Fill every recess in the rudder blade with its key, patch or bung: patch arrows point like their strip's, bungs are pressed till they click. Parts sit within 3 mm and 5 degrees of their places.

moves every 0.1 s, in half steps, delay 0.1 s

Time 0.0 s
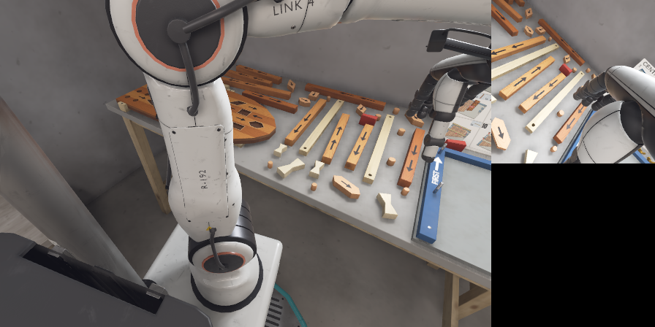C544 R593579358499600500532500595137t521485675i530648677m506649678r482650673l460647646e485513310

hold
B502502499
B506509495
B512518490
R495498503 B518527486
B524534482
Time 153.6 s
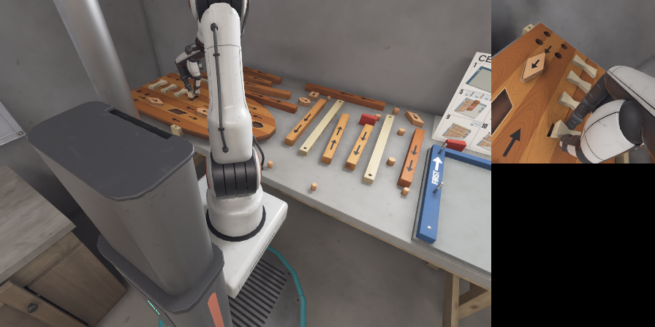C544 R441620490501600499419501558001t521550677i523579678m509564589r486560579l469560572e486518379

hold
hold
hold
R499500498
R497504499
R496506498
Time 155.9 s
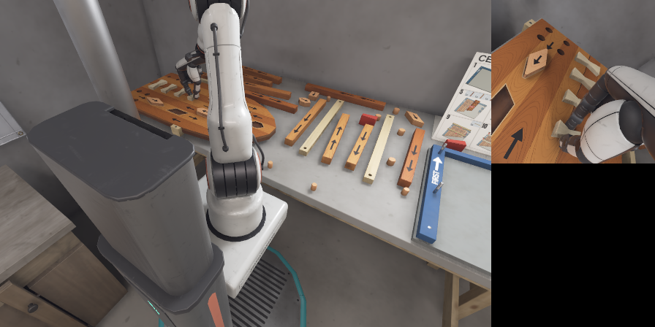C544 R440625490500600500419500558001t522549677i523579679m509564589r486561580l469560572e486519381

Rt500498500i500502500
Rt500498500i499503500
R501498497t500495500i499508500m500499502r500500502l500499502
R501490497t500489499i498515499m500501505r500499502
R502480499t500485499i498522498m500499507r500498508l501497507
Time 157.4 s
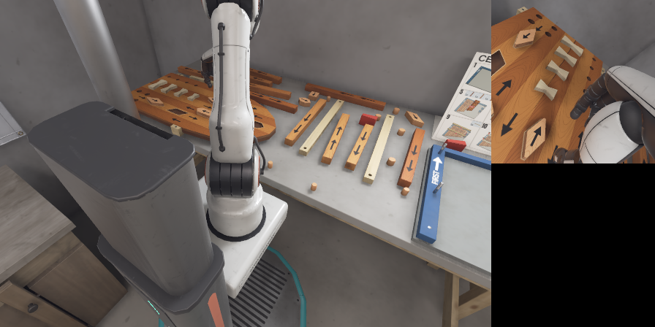C544 R469618493500600501418499557035t521527676i521605678m509562605r486557593l469555584e493518380

R608500509499498498500
R607498512499498498500
R606498510499498498500
R608500509499498498500
R611500510499498498500
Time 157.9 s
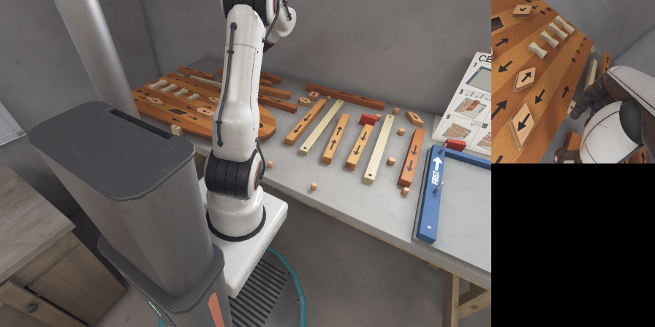C544 R499618496499600501417499556035t521527676i521605678m509562606r486557593l469555584e502522387

R611498510499498498500
R609498511499498498500
R608500509499498498500
R606500510499498498500
R606498510499498498500
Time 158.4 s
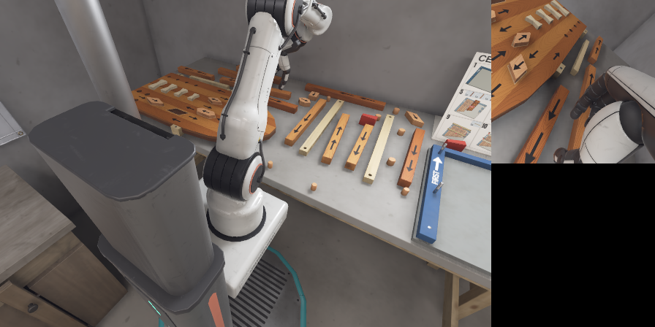C544 R526618498499600501416499554035t521527676i521605678m509562606r486557593l469555584e514529395

R606498510
R608500509499498498500
R606504510
R602508511501498497500
R588518508
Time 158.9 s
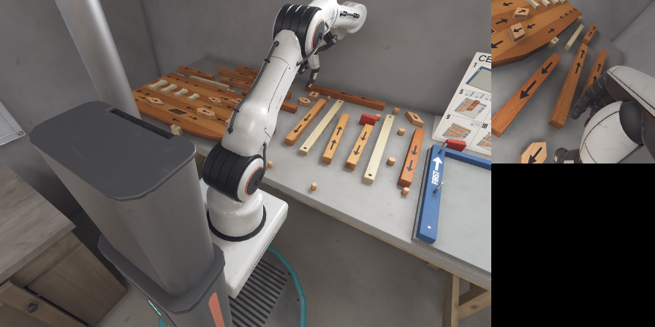C544 R555618501499600500415499552035t521527676i521605678m509562606r486557593l469555584e530544405

R565528506
R537526502
R513516501
hold
R500498500
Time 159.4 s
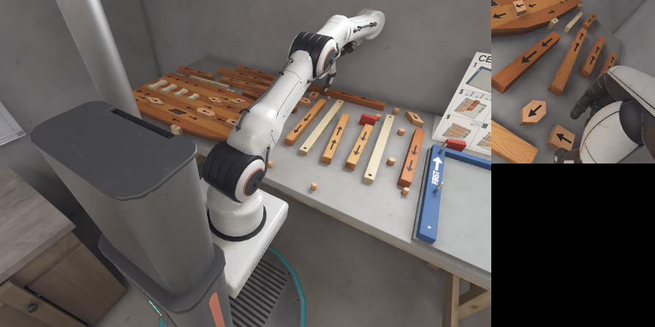C544 R574624503499600500414499551035t521527676i521605678m509562606r486557593l469555584e540558410

hold
hold
hold
hold
R496498498
hold
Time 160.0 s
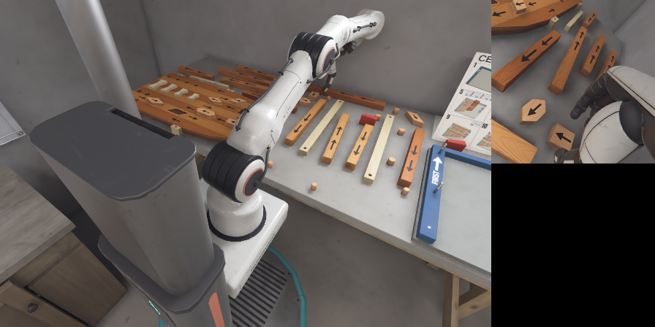C544 R574624503500600500414500551035t521527676i521605678m509562606r486557593l469555584e540558410

hold
hold
R498508497500498500500t500505500i500495500
R496518493
R497528495i500495500
R498528497t500503500i500495500
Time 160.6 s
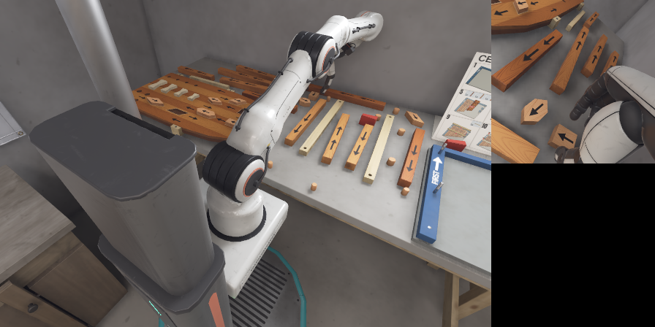C544 R573626503500600500414500551031t521530676i521603678m509562606r486557593l469555584e539557410

R500524496t500503500i500495500
R498516497t500503500i500495500
Rt500503500i500494500
R499500498t500503500i500494500
Rt500504500i500494500
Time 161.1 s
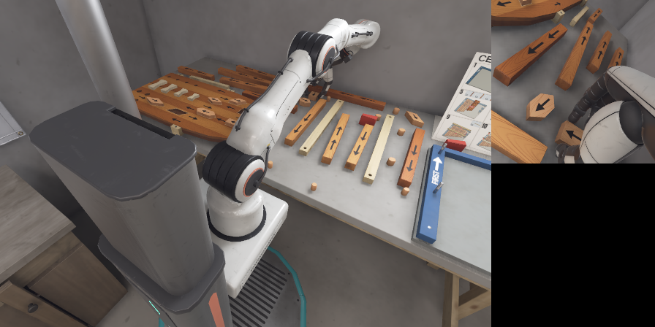C544 R573632502500600500414500551022t521535676i522595678m509562606r486557593l469555584e539557410

Rt500504500i500494500
Rt500502500i500496499
Rt500507498i501492497m500500497r500500498l501500498
Rt501512497i502487496m500499495r500500496l501501496
Rt501514497i502487496r500500496
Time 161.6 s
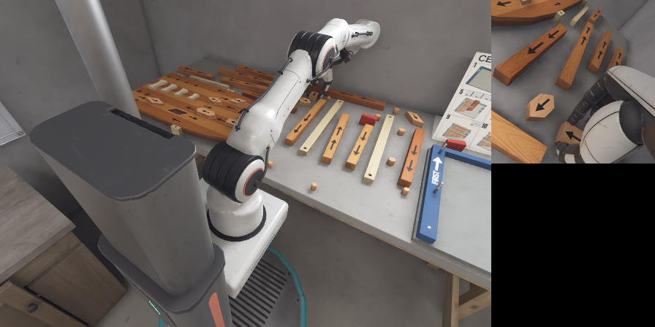C544 R573632502500600500414500551018t521536677i522590678m509562605r486557593l470555584e539557410

R499494498t501514497m500500495r500500496l501501496
R499484498m500500495r499500496l501501497
R499464498t501514497i502487497r499501496l501501497
R498442497m500500496r500501496l500501497
R487434491500506500500m500500496r500501496l500501497
